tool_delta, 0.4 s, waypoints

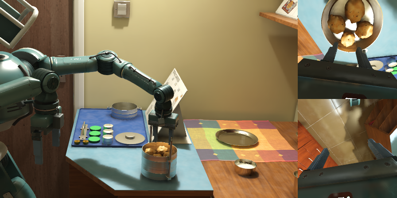R -264 522 1093, 1 100 1, 18 -1 98, 110. L 90 670 1547, 5 98 17, -94 -1 34, 51. Base. Camera 797, 1 31 95, 100 -5 0

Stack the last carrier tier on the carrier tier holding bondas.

R500500500501501500500 L466519418500503528500 B499500500
